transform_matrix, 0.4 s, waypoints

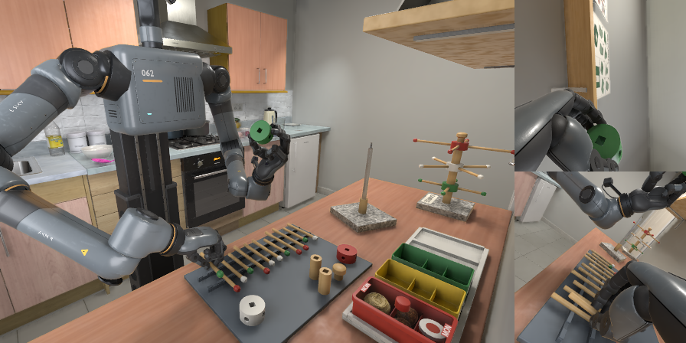R 429 -121 73, 1 29 -96, 15 95 29, 2, tips 16 38 123, 24 57 125, 6 56 124, -13 42 57. L 448 61 367, 0 -65 76, -85 -40 -34, 46, tips 17 -14 123, 26 -77 125, 6 -77 124, -14 -43 56. Base. Camera 872 -457 474, -62 72 -30, 76 65 0
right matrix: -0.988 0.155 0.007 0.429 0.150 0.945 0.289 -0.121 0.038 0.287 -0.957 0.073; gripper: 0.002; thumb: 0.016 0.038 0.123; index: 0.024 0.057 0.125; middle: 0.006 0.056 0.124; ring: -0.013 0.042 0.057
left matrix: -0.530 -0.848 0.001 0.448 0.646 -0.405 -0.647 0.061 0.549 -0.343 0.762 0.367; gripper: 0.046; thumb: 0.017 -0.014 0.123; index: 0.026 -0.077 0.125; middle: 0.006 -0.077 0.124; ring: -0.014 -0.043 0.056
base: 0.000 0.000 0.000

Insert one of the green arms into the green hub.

right matrix: -0.971 0.231 -0.058 0.490 0.125 0.704 0.699 -0.063 0.202 0.671 -0.713 0.199; gripper: 0.000; thumb: 0.023 0.074 0.102; index: 0.022 0.037 0.116; middle: 0.006 0.037 0.114; ring: -0.013 0.042 0.058
left matrix: -0.530 -0.848 0.001 0.448 0.646 -0.405 -0.647 0.061 0.549 -0.342 0.762 0.367; gripper: 0.031; thumb: 0.022 -0.055 0.110; index: 0.024 -0.054 0.120; middle: 0.006 -0.055 0.117; ring: -0.013 -0.043 0.056
